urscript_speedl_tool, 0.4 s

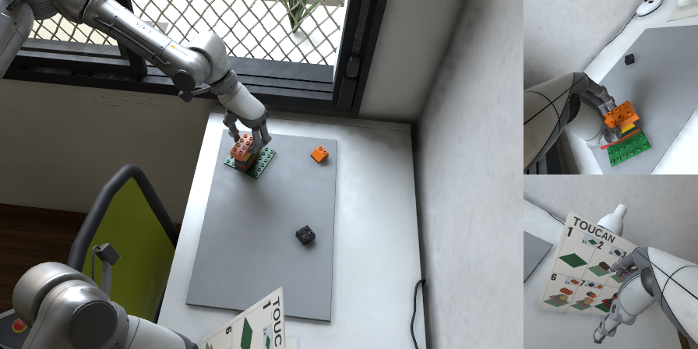R -118 734 183, 0 100 0, 94 0 -33, 104, tips 9 -10 133, 25 112 135, 7 113 135, -11 113 131. L -28 889 727, -1 100 -1, -88 -1 48, 27, tips 15 -28 133, 26 -71 135, 8 -71 134, -11 -46 60. Base. Camera 1764, 1 81 58, 100 -1 0

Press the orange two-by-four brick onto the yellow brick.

speedl(in_tool([0.001, 0.000, 0.000, 0.00, 0.00, 0.00]), a=5) # right
rq_move(0) # right
set_thumb([0.000, 0.000, 0.000]) # right
set_index([0.000, 0.000, 0.000]) # right
set_middle([0.000, 0.000, 0.000]) # right
set_ring([0.000, 0.000, 0.000]) # right
speedl(in_tool([-0.001, -0.001, -0.014, 0.00, 0.00, 0.00]), a=5) # left
rq_move(179) # left
set_thumb([-0.002, 0.018, 0.003]) # left
set_index([0.001, -0.012, 0.002]) # left
set_middle([0.000, -0.012, 0.001]) # left
set_ring([0.000, 0.000, 0.000]) # left
set_base([0.000, 0.000, 0.000])
